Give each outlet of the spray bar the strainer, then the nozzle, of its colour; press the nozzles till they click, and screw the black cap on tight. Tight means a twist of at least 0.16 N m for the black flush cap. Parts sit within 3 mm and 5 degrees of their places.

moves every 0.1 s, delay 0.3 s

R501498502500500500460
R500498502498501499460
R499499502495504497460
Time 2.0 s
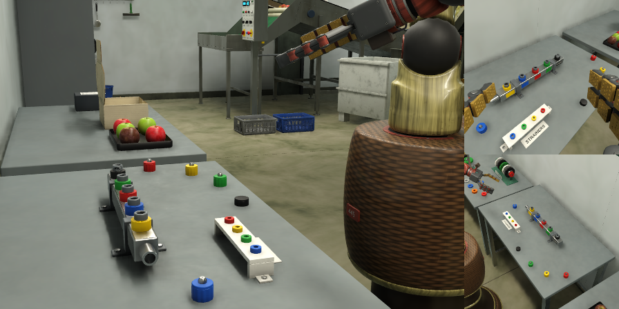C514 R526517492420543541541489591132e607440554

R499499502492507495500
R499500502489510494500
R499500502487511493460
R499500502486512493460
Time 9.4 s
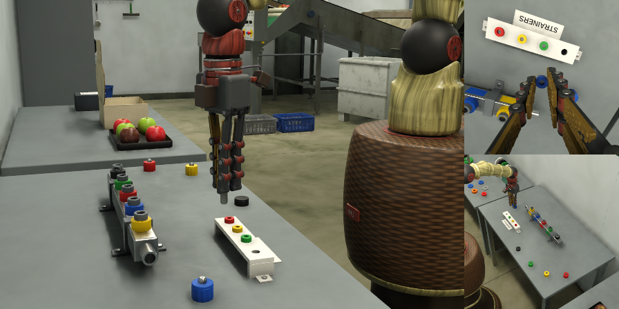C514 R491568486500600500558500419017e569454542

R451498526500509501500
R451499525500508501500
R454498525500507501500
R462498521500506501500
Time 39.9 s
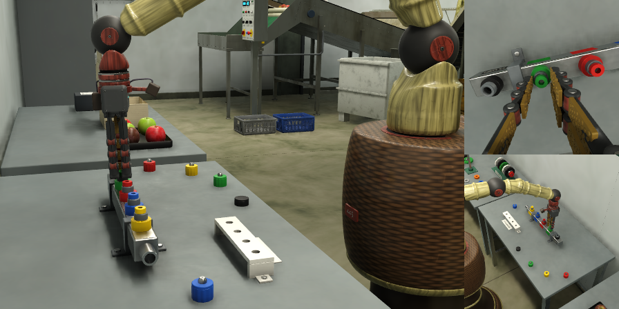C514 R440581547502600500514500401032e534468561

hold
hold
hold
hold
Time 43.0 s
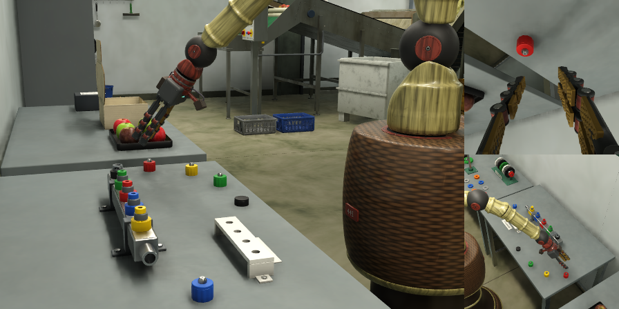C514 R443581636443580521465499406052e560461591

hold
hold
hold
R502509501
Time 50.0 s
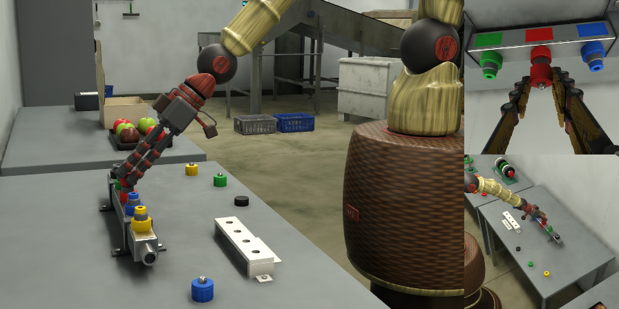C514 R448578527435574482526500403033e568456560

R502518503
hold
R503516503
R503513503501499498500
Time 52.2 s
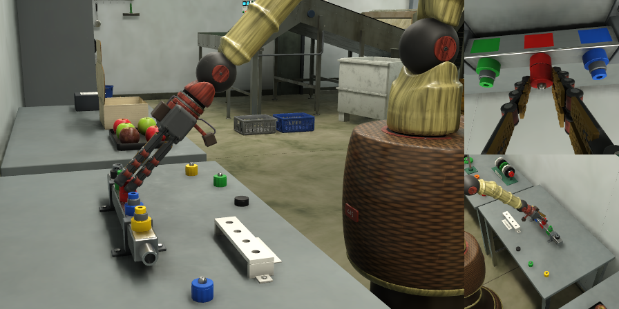C514 R447580527435574482526500404032e569459560

hold
hold
hold
hold
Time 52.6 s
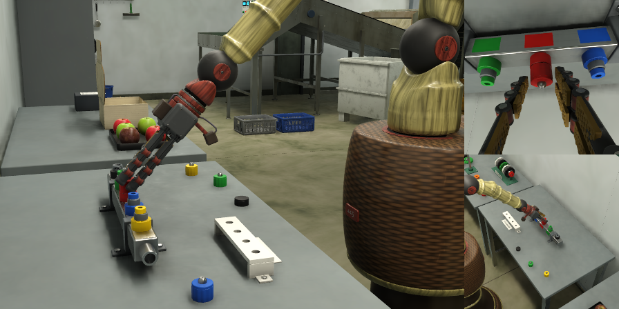C514 R448580527435574482526500404047e569459561

hold
R501486502
R503476505
R511474520500502500500
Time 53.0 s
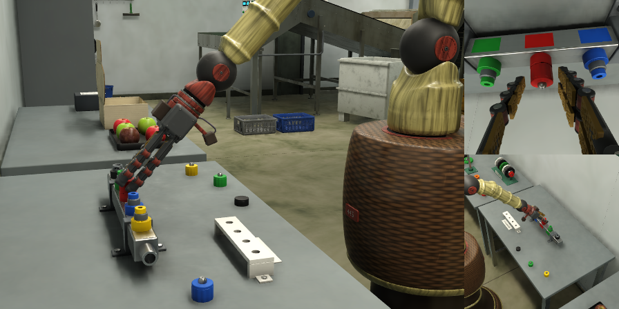C514 R448580527435574482526500404052e569459560

R523483537500505499500
R529490548500507499500
R529495551500508499500
R529499552500508499500
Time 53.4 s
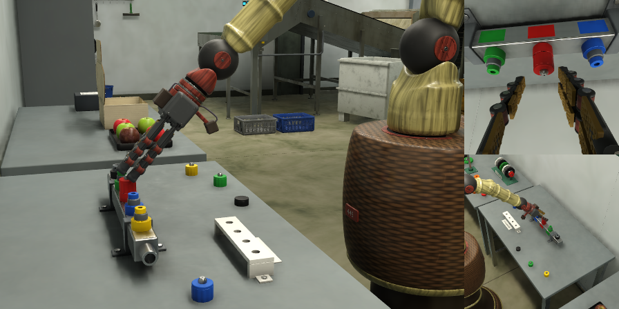C514 R449573530435574483525500403052e574455562

R528500552501509499500
R529500553501509499500
R530500553500510498500
R530499554500510498500
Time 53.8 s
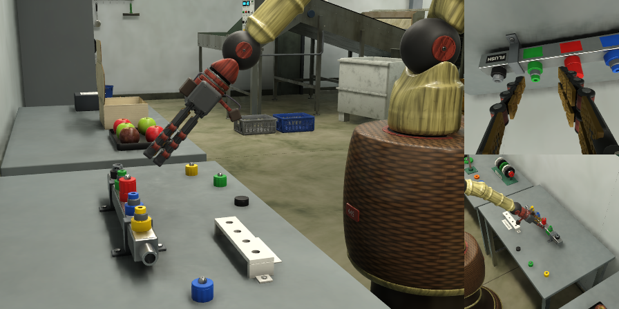C514 R461570549434575490515500401052e586451568

R530499555500511499500
R530502555500511499500
R530506554501511499500
R529511554501511499500
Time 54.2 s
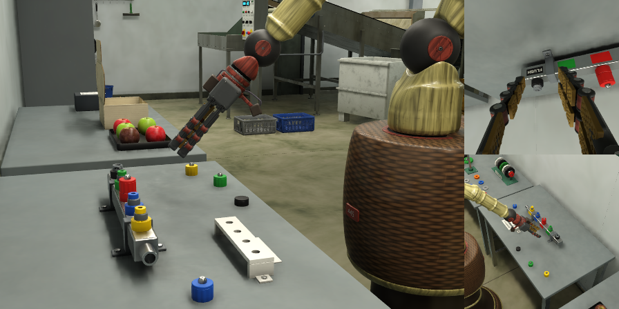C514 R475570572435576500500500400052e598447573

R529517552500512499500
R526528546500511498500
R521535539500509499500
R514536526500506499500
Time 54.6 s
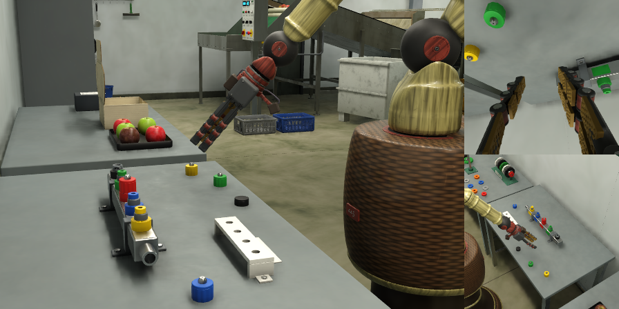C514 R486574591436576510485500401052e603447574

R508528514
R504515506
R503505503
hold
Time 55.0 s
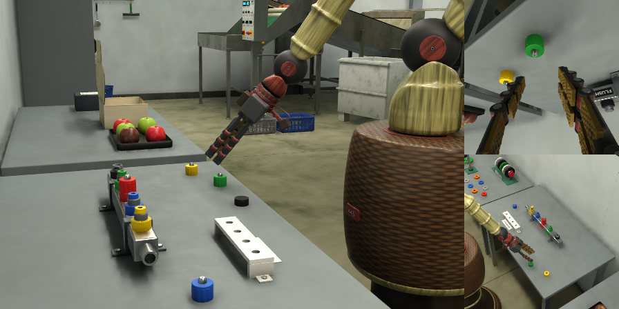C514 R493587604439577516475500403052e597451576

hold
R500508502
R500518502
R500525502
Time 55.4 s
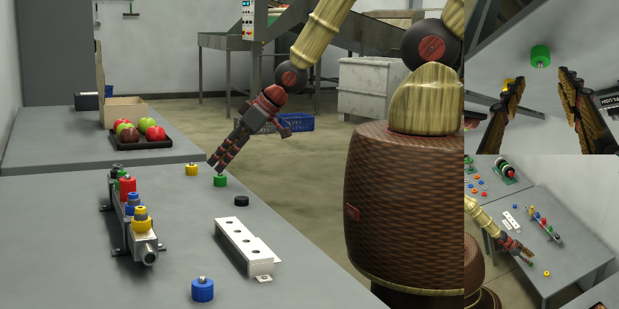C514 R494590604439577516474500403052e596452577

R500522502500501500500
R501512501
hold
R502498500
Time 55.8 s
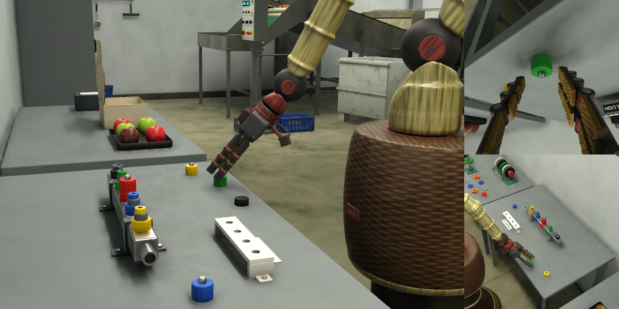C514 R493598605439578516474500403052e587455579

R502499500500500500470
hold
hold
R500498500
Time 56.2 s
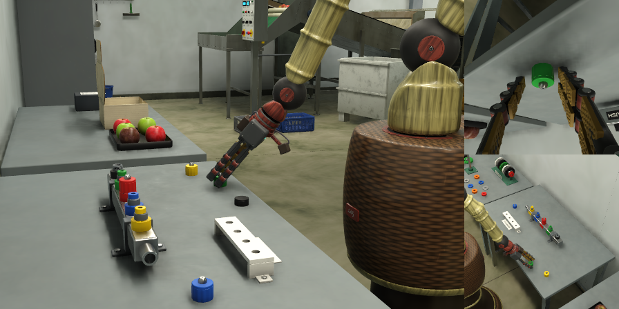C514 R493600605439578517473500404052e586456580

hold
hold
hold
hold
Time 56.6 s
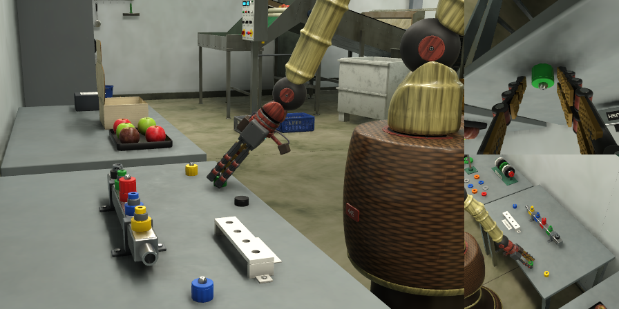C514 R493600605439578517473500404045e586456580

hold
hold
hold
hold
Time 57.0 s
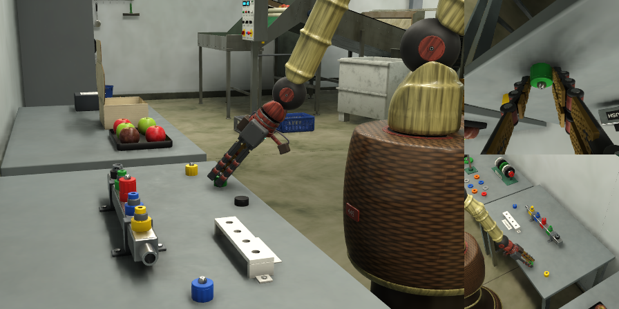C514 R493600605439578517473500404033e586456580

hold
hold
R501499500
hold
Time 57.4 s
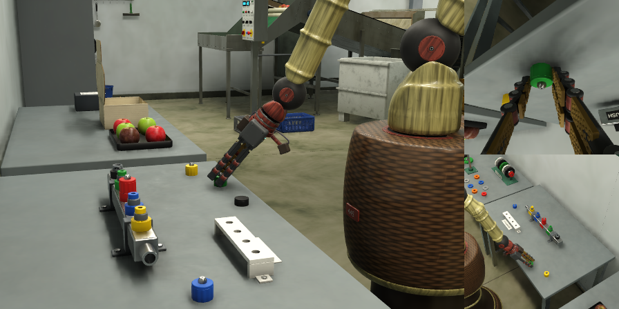C514 R493600605439578517473500404033e586456580

hold
R501487499
R500474498500499500500
R495458494500498500500
R491451489500497500500
R482451481500495500500
R475458472500492500500
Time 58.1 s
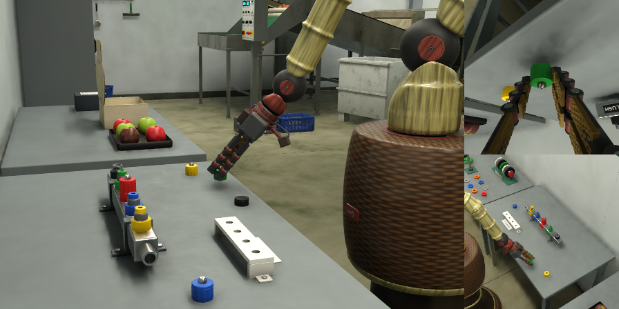C514 R493591604439578516475500403033e591450578

R467469465500491500500
R463479459500490500500
R461489456500490500500
R461493454500490501500
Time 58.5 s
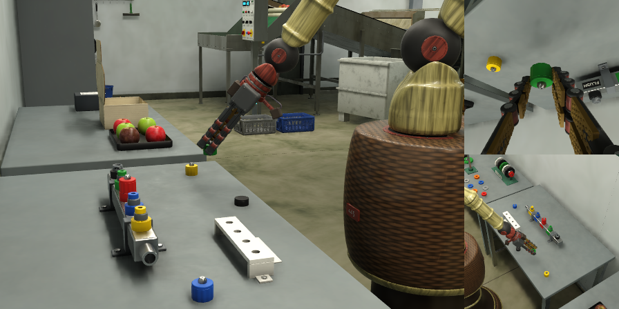C514 R485576596438578512482501402033e595444576

R462497453499491501500e467503492
R462497453499491501500
R462497453499491501500
R463497453500491501500
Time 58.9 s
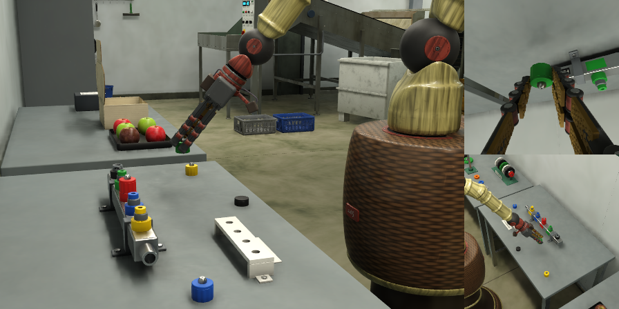C514 R467572577438578503497501400033e581440573

R463497454500492501500
R464497456500493501500
R470498464500495501500
R479497473500496501500
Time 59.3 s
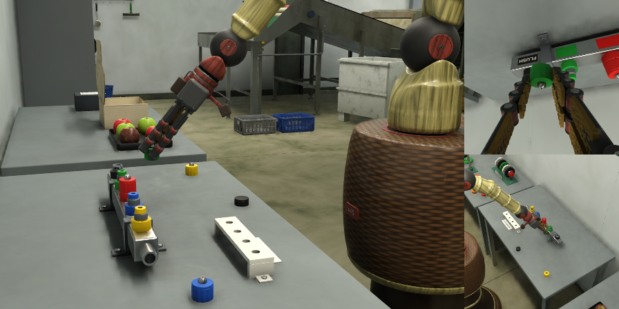C514 R453572561437578496508501400033e572443570

R490497484
hold
hold
hold
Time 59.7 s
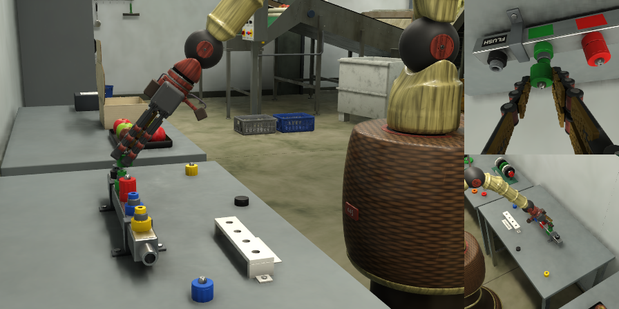C514 R442572548438578491515501401033e561445565

R500499501
Re487494498
hold
hold
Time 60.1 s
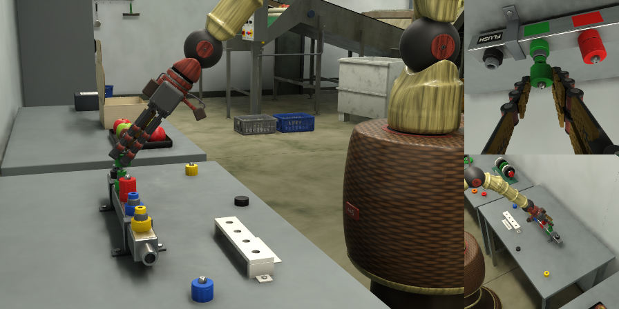C514 R442572547437577491515500401033e560445565

R501504502
R500511502
R500514502
R500513502
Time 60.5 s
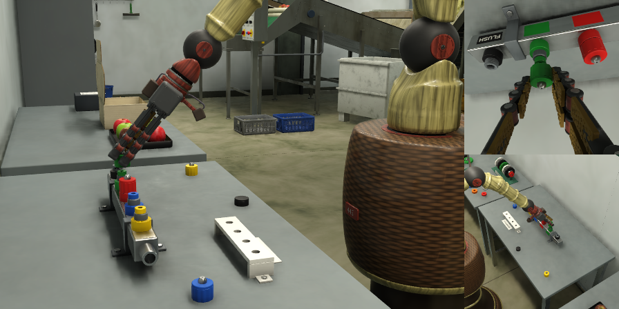C514 R441572547437577491515500401033e560445564

R501512502
R502513501
R502516501
R502519502500500499500
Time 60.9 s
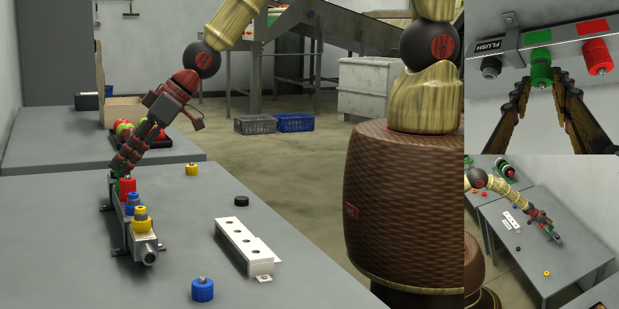C514 R441578547437577491515501401033e556448564

R502519502
hold
hold
hold
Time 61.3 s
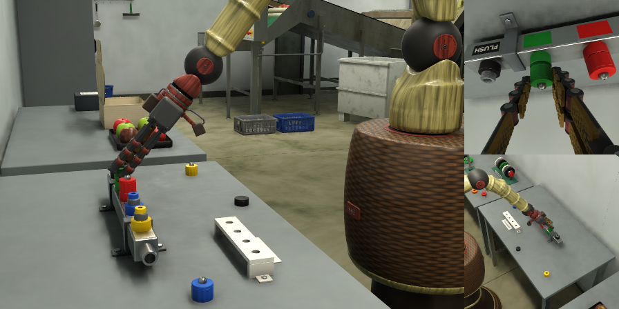C514 R441580547436576491515501401033e554450564

R502505501
R501498501
R501496501
hold
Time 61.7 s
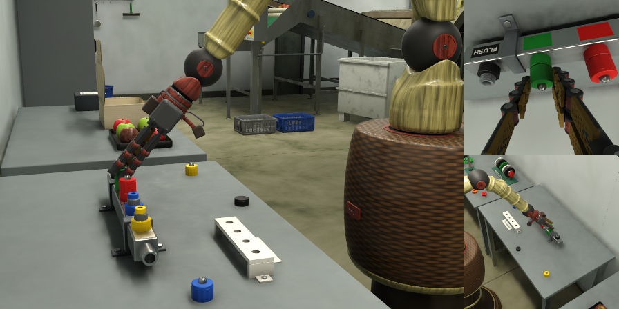C514 R441581547436577491515500401032e554450564

hold
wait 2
R501496501500500500520
hold
hold
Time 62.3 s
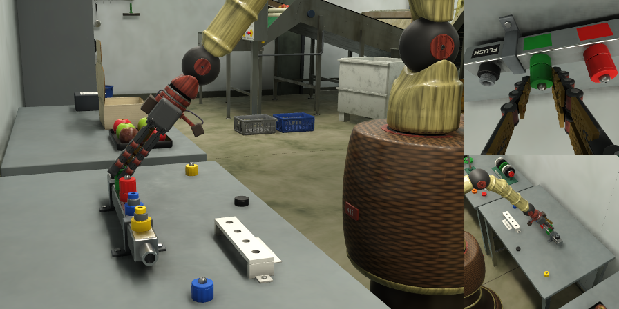C514 R441581547438578491515500401032e555449564

hold
hold
hold
hold
hold
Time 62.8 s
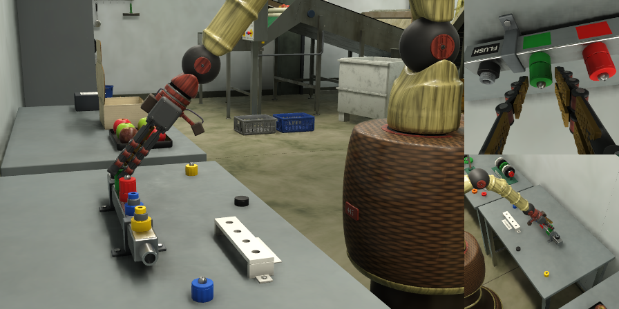C514 R441580547438578491515500401050e555449564

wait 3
R501486501
R503474504
R508467520500503501500
R515472537500506500500
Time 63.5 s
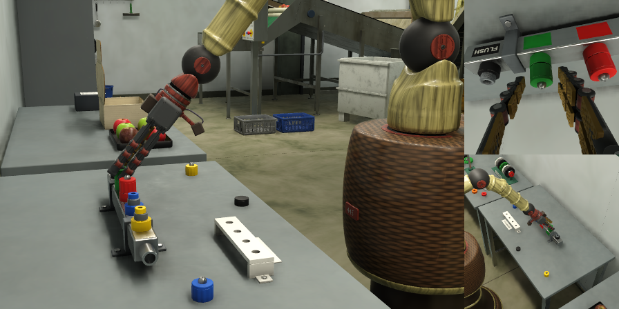C514 R441580547438578491515500401052e555448564

R519480550500508500500
R520489555500509500500
R522497558500510500500
R522499559500511500500
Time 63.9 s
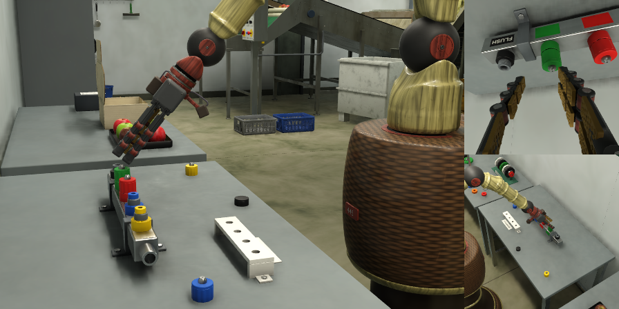C514 R445568557437577494510500400052e564440569

R522499560500511500500
R522499560500511501500
R523500560500511501500
R523501561500511500500
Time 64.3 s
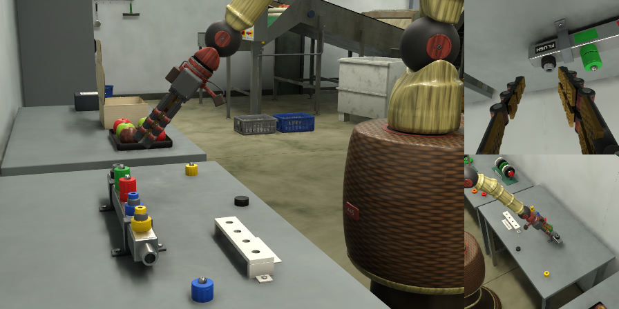C514 R453567579436577503496500400052e571437575

R523503561501511500500
R523507560501511500500
R523514557500511500500
R521522553500511500500
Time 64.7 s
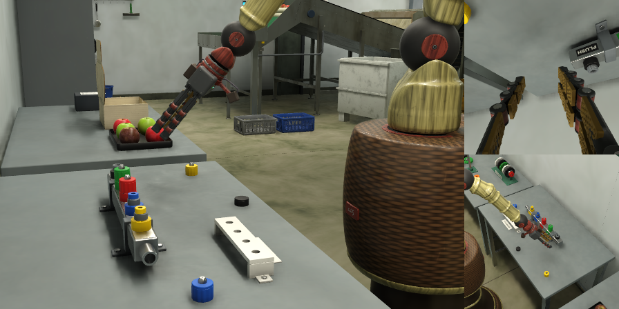C514 R462567602437577512481500402052e575436580

R518534545501509500500
R514542535501507500500
R509540521501505501500
R505530510
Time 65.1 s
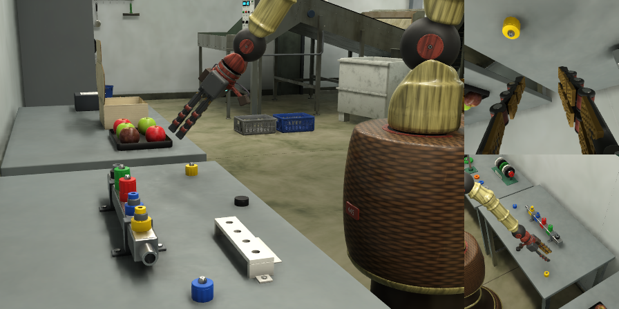C514 R470574623439577521466499406052e572440587

R503516503
hold
hold
R502499499
